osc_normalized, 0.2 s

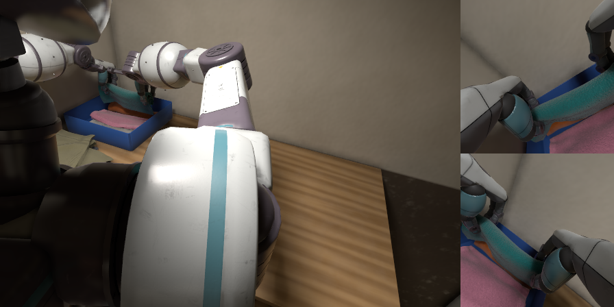R 970 122 145, 19 6 -98, 98 -13 18, 16, tips 22 36 154, 30 73 155, 6 73 155. L 1041 308 146, 20 4 -98, -95 24 -18, 16, tips 21 -36 153, 30 -73 155, 6 -73 155. Base. Camera -153 -200 683, 81 -5 -58, 0 -100 9

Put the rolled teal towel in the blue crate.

[0.022, -0.001, -0.094, 0.000, 0.000, 0.000, 0.98, 0.000, 0.000, 0.000, 0.000, 0.000, 0.000, 0.000, 0.000, 0.000, 0.027, 0.000, -0.097, 0.000, 0.000, 0.000, 0.98, 0.000, 0.000, 0.000, 0.000, 0.000, 0.000, 0.000, 0.000, 0.000, 0.000, 0.000, 0.000]
